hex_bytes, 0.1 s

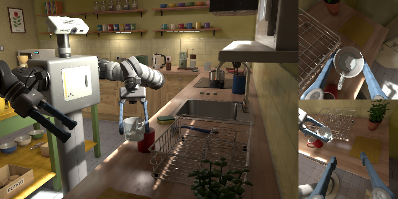R -252 272 700, 73 68 8, 10 0 -99, 83. L -60 330 845, 6 82 -56, -99 0 -10, 77. Camera 492, 0 25 97, 100 1 0

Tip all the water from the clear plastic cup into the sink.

80080080080080080055779F75C71E8567F277E66B
